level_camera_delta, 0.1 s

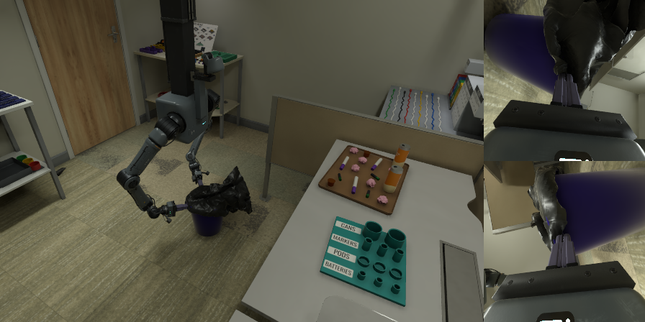R -314 1322 1414, 89 14 44, -12 99 -6, 2. L -231 1330 1623, 38 27 -88, 12 -96 -25, 2. Base. Camera 1581, 2 56 83, 100 -4 0

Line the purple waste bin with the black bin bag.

R504507505499501504498 L502499503500500500498 B500500500
